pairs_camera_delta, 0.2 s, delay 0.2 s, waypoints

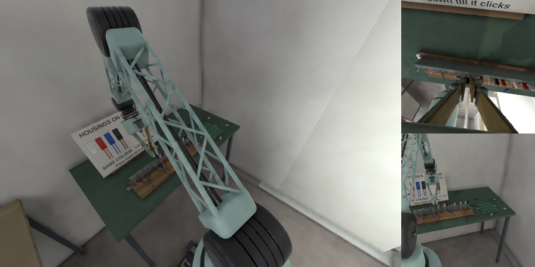R -285 118 966, 44 86 25, 64 -49 59, 10. Camera 820, 0 -76 -65

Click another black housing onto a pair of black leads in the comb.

position x=+0 y=+2 z=+1 rotation rx=-0.1 ry=+0.2 rz=+0.5 grip=-10
